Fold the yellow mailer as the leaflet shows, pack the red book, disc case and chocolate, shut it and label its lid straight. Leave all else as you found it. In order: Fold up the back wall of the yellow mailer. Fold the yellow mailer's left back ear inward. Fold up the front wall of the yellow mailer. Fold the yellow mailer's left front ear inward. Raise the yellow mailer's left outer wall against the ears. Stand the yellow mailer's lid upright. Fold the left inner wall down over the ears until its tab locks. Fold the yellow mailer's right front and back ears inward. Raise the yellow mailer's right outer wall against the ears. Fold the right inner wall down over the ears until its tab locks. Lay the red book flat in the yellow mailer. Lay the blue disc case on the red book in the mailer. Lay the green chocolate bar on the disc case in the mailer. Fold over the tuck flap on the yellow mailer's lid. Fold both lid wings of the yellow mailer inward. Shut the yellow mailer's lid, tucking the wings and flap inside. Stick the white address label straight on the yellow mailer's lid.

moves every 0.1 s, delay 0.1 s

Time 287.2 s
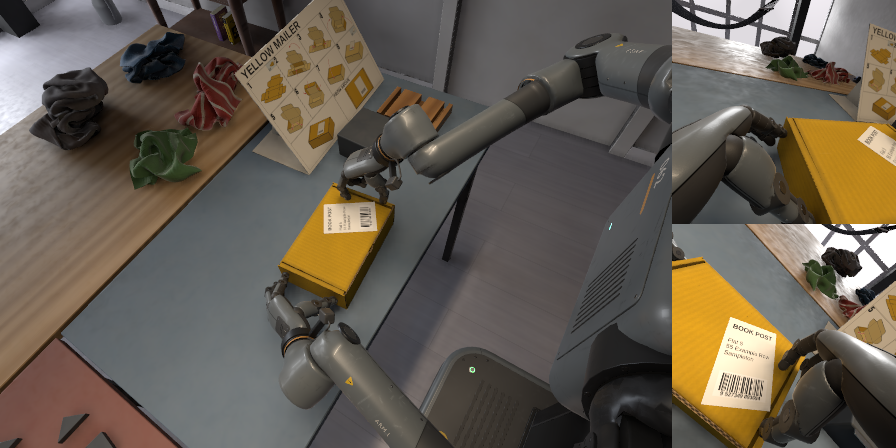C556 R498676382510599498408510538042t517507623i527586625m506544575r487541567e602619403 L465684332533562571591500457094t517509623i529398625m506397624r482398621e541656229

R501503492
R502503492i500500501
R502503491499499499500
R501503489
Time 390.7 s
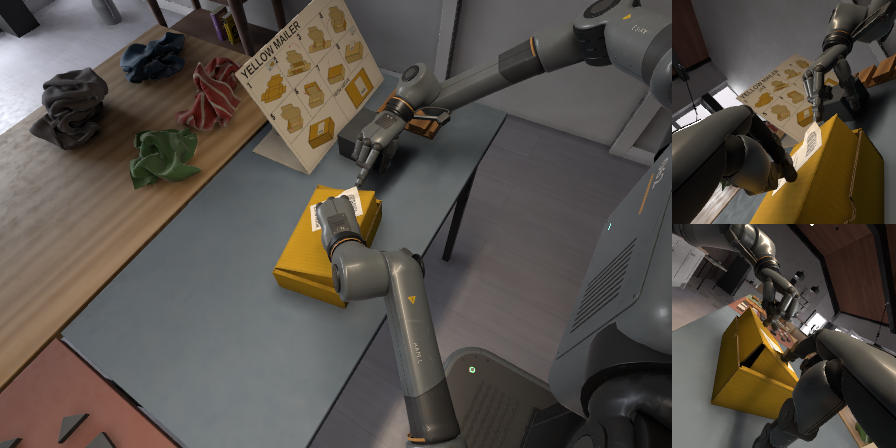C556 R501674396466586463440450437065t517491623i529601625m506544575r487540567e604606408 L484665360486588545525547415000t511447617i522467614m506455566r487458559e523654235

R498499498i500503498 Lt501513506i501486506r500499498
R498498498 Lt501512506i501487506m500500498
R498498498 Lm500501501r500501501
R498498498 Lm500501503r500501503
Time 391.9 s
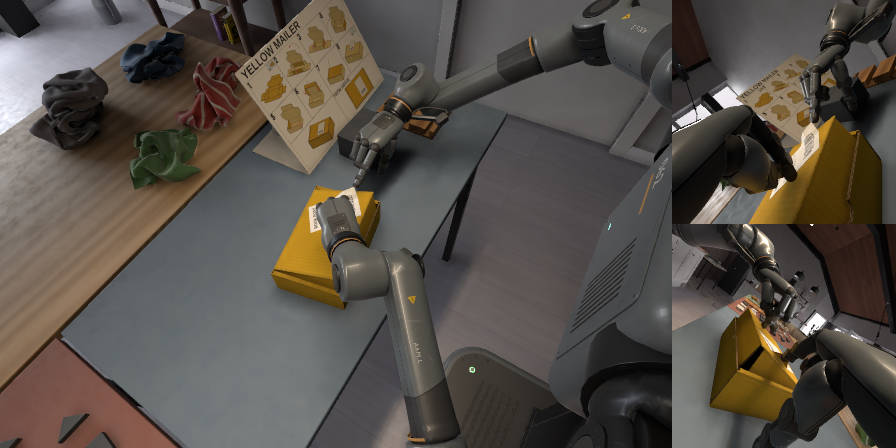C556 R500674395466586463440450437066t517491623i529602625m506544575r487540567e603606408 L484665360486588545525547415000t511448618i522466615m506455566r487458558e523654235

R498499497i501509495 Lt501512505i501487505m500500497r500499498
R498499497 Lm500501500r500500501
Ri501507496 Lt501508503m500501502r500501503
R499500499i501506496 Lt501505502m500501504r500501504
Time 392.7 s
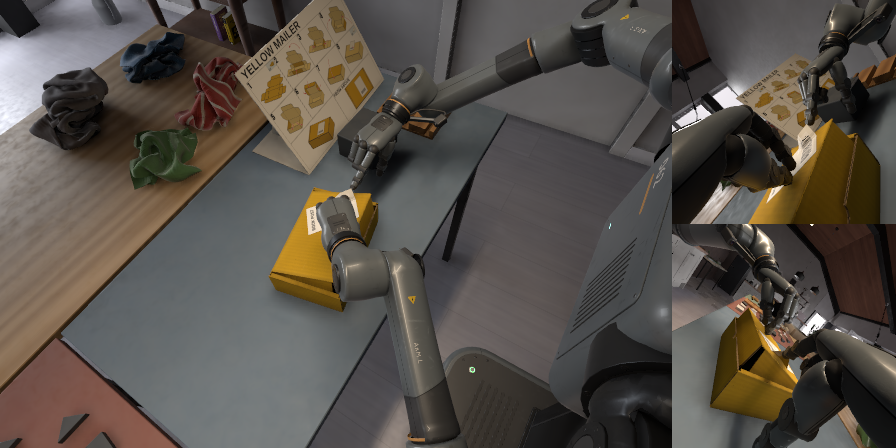C556 R499674394465586463440450437068t517491623i529606623m506544575r487540567e603606408 L484665360486588545525547415000t511460624i524452621m506456568r487459560e523654235

R501500501t500511501i499491502 L500499499t504476488i498522487m500500497r500499497
R503502502t500514500i498484503 L499497498t503491496i499507496m500500497
R504503503t500511500i498480503 L499496498t502502502i500495503m500500497r500499497
R505502504t500510500i499485501 L499496498t502510505i501488506m500500497r500499498
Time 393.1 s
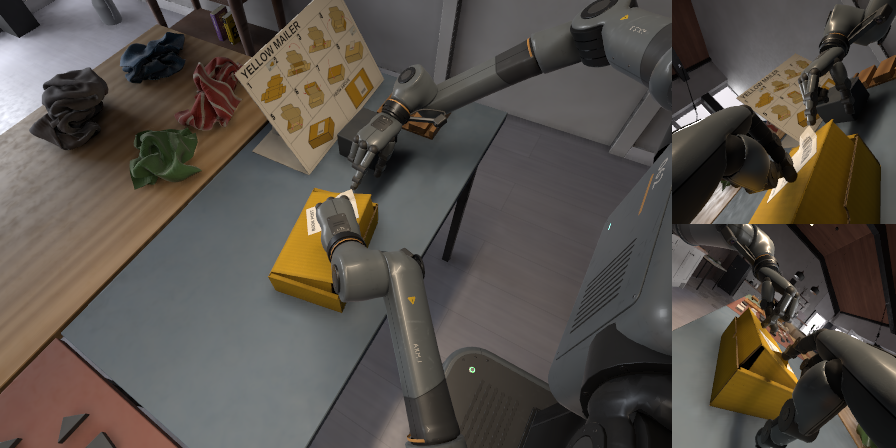C556 R499674394466586463440450437055t517501624i528600624m506544575r487540567e603606408 L484665360486588545525547415000t510448618i522467615m506454567r487458558e523654234

R505501505t500511500i499488500 L496498495t501513505i501486506r500499498
R505500506t500515500i499490500 L493499490m500501499r500500501
R505500506t500512500i499489500 L492500488500499500500m500502502r500501503
R505500506i499488500 L492500489m500502503r500501504
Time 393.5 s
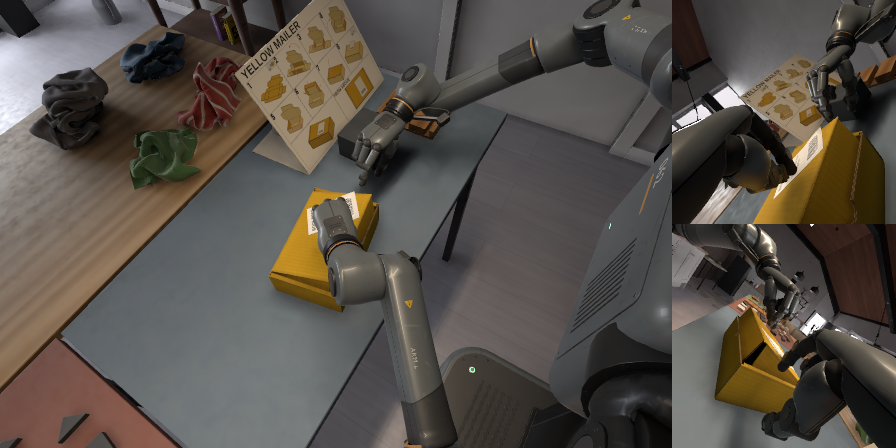C556 R501675396465586463440450437032t517515624i527582625m506544575r487540567e604606408 L482664357486588545525547415000t510456622i523457619m506454564r486457556e521653232

R506498509t500500499i500496499r500500499 L496502494m500501503r500501503
R507496512t501513497i499485497m500500498r500500497 L499502498t502488496i499511496m500500503r500501502
R506495512t500501500i500498500m500499500r500499500 L500503500t504476488i498522488m500500501
R505495511t500507499i499491499m500500499r500500499 L500503500t506471484i498527483m500499498r500499499
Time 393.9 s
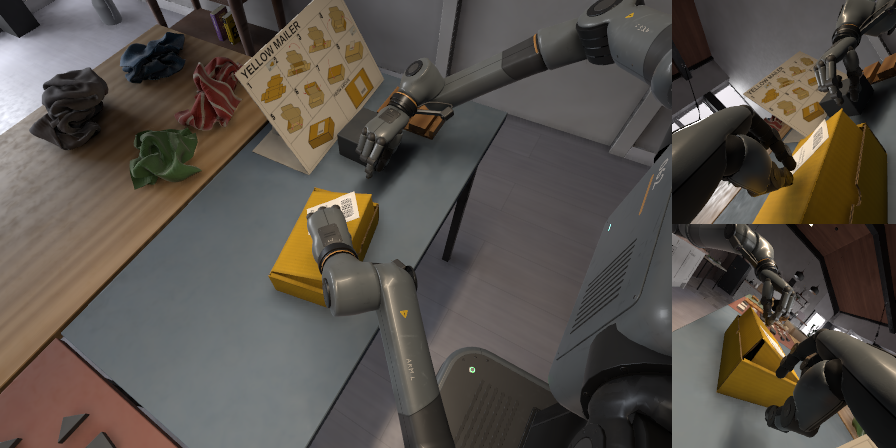C556 R504674400465586464440450438018t517523623i526571624m506544575r487540566e605605409 L480664354486588545526547416000t511460623i524453621m506456567r487459560e521652229

R503497506t499495501i500504501m500500501r500500502 Lt505482491i499516490m500500497r500499497
Lt503498500i500499500m500500497
Rr500500501 Lt502506505i501491505m500500497r500499498
R500500500 Lt501513507i501485507r500499498
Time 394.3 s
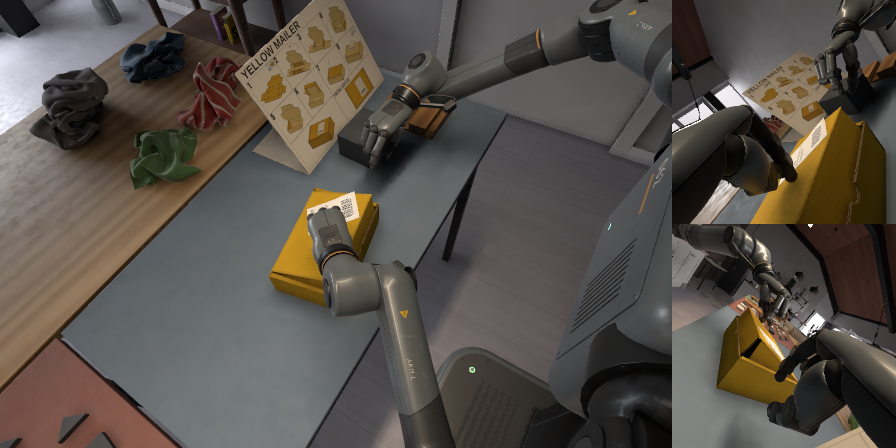C556 R505672403465586463440450438015t517524623i525568624m506544575r487540567e606604409 L480665354486588545526547416000t511448617i522466615m506455566r487458558e521652229

R500499500 Lm500500498
R497498496499501501500 Lm500501501r500501501
R495497491498503502500 Lm500501503r500501503
R494497489497504503500 Lr500501503
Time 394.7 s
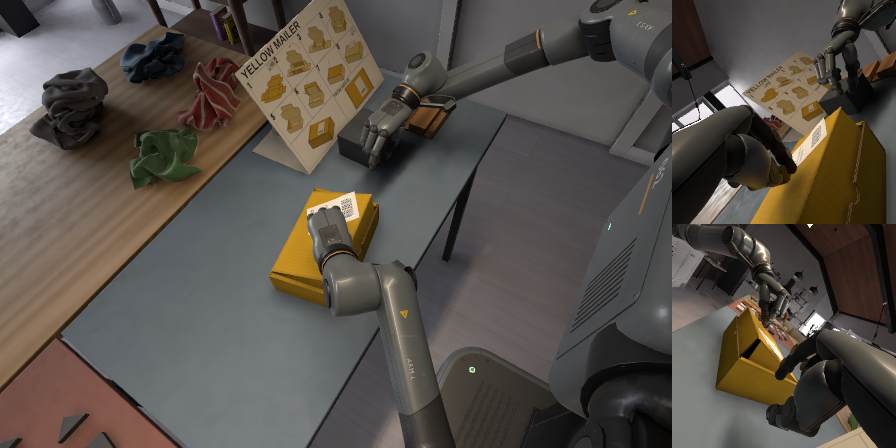C556 R505672403465586463440449438018t516523623i526570625m506544575r487540567e606605409 L480665354486588545526547416000t510458623i523455620m506455564r486457557e521652229

R494496490497504504500 Lt501496498i500504498m500501503r500501503
R494497490497503504500 Lt502482492i499516491
R493497490497503503500 Lt504471485i498526483m500500499r500500499
R493497489497503503500 Lt503480491i498518489m500500497r500499497
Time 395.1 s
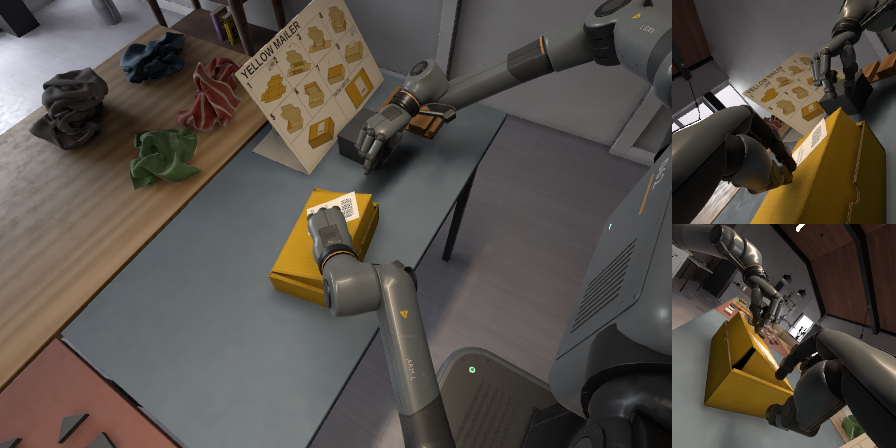C556 R502670398459582461440443444018t516523623i526570625m506544575r487540567e608606408 L480665354486588545526547416000t511458623i523455620m506456568r487459560e521652229

R494497489497504503500 Lt503495498i500503498m500500497
R494497489498504504500 Lt502506503i501491505m500500497r500499498
R493497490498503504500 Lt501513506i501485507r500499498
R493497490497503503500 Lt500512505
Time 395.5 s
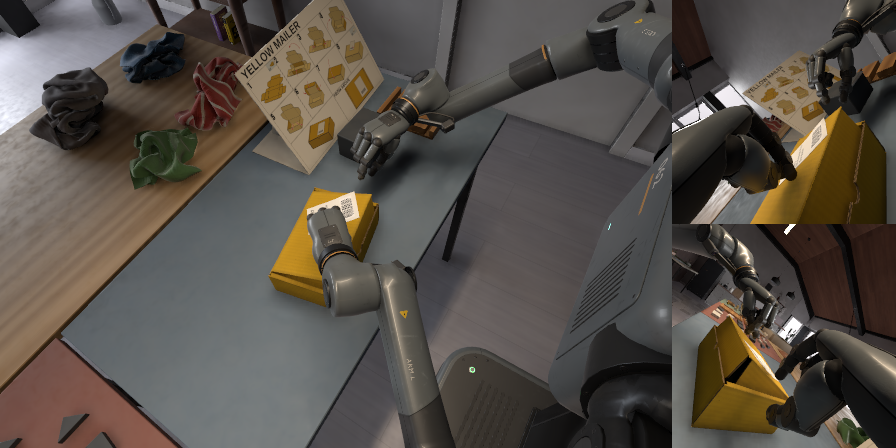C556 R499669393453579461439438450018t516523623i526570625m506544575r487540567e610609407 L480665354486588545526547416000t511450619i523464615m506455566r487458557e521652229

R493497489497503503500 Li501489505m500501501r500501501
R494498491498503502500 Lm500501503r500501503
R494498491499502502500 Lt501497499i500503499m500501504r500501504
R494499492 Lt503482492i498517492
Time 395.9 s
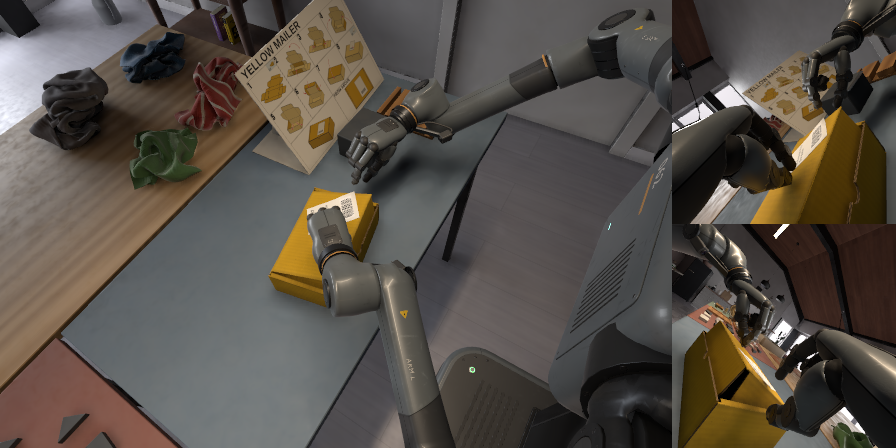C556 R496668389448575460440434455018t516523623i526570625m506544575r487540567e611612406 L480665354486588545526547416000t510461624i524452621m506455565r487458558e521652229

R495500492 Lt506471485i498527485m500501500r500500501
R495500493 Lt505477487i498521487m500500497r500499497
R495500493 Lt504492496i500506496r500499497
R495501494 Lt502502502i500495503m500500497
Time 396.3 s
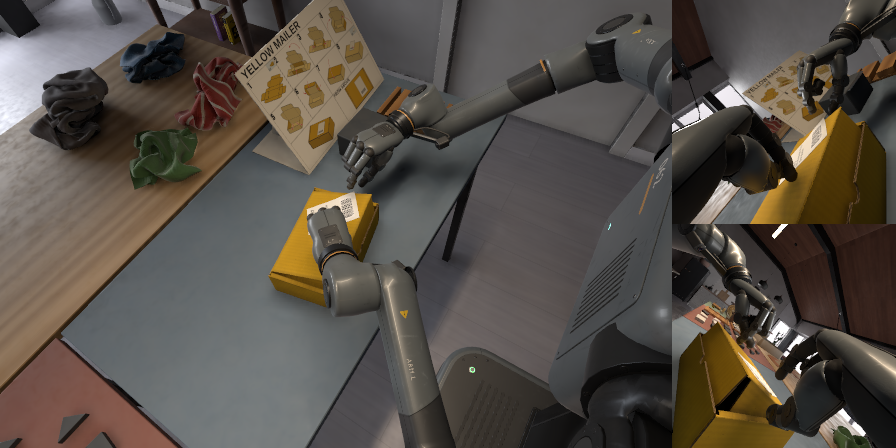C556 R493667385447574460440433456018t516523623i526570625m506544575r487540567e610613405 L480665354486588545526547416000t511447617i522467615m506455567r487458559e521652229

R495501494 Lt502510505i501488506m500500497r500499498
R497500496 Lt501513506i501485507r500499498
Lm500501500r500501500
Lm500501502r500502503
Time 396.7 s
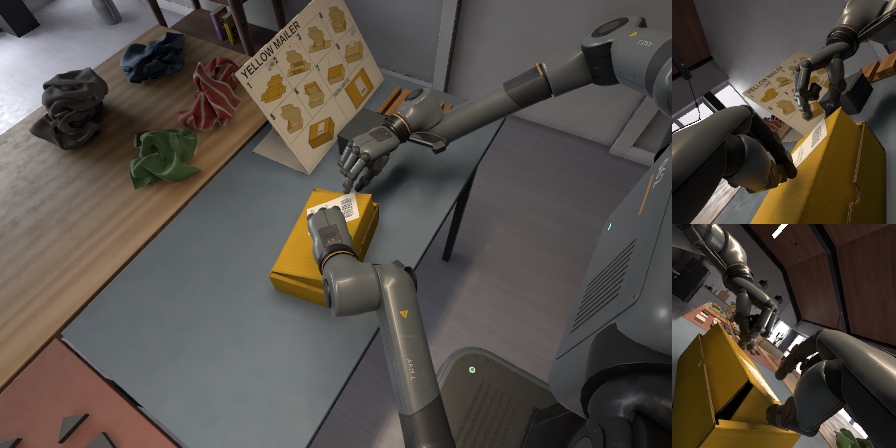C556 R491668383447574460440433456018t516523623i526570625m506544575r487540567e609614405 L480665354486588545526547416000t511452620i523461618m506455564r486456556e521652229

Lt501506502m500501504r500502504
R500500500 Li500498501
R498500499 Lt502488495i499511495m500500503r500500502
R497500497 Lt505475488i498523487m500500501
